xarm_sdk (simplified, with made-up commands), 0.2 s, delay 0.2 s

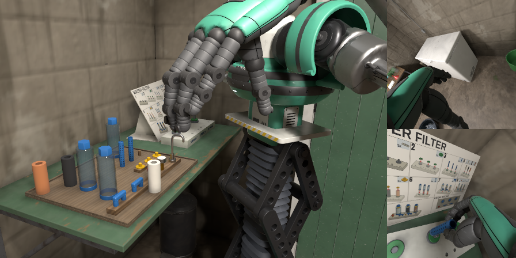R -48 -769 206, 0 0 -100, -1 -100 0, 13, tips 15 33 124, 24 61 125, 5 61 125, -10 43 56, -22 42 51. L 418 426 462, 0 0 -100, -100 0 0, 96, tips 15 12 123, 21 -106 124, 4 -106 125, -13 -107 122, -28 -104 102. Base. Camera 587 703 542, -41 -86 -30, -90 43 1
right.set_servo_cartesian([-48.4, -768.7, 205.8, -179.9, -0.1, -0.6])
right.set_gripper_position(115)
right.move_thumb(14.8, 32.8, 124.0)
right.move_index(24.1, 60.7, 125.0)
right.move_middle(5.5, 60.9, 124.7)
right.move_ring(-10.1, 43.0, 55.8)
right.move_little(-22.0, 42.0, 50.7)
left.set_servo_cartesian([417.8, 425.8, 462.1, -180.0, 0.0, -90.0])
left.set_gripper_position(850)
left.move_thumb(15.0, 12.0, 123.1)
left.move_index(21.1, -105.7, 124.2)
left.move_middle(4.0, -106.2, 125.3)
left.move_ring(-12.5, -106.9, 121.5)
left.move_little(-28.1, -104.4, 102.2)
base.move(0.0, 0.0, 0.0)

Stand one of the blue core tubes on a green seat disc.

right.set_servo_cartesian([-127.5, -825.8, 212.2, -180.0, 0.0, -6.5])
right.set_gripper_position(0)
right.move_thumb(16.8, 46.2, 119.6)
right.move_index(22.6, 54.3, 123.4)
right.move_middle(5.4, 54.5, 122.2)
right.move_ring(-10.2, 43.3, 55.7)
right.move_little(-21.3, 41.2, 51.3)
left.set_servo_cartesian([418.1, 425.9, 462.0, -180.0, 0.0, -90.0])
